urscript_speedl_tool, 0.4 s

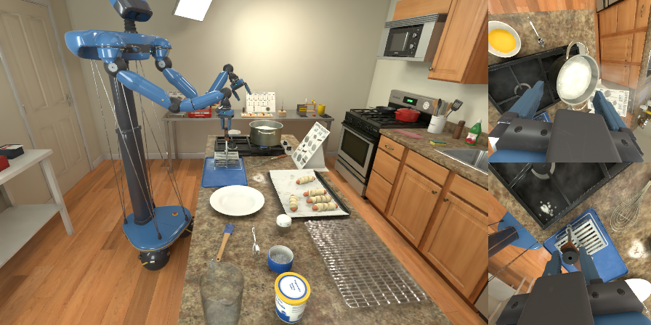R -109 465 1554, 0 100 0, 94 0 -35, 35. L 8 310 1877, 53 85 3, 81 -50 -31, 94. Base. Camera 1601, 1 42 91, 100 -2 0

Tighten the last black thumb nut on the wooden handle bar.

speedl(in_tool([0.000, 0.001, 0.000, 0.01, 0.01, -2.05]), a=5) # right
rq_move(160) # right
speedl(in_tool([0.000, 0.000, 0.000, 0.00, 0.00, 0.00]), a=5) # left
rq_move(0) # left
set_base([0.000, 0.000, 0.000])
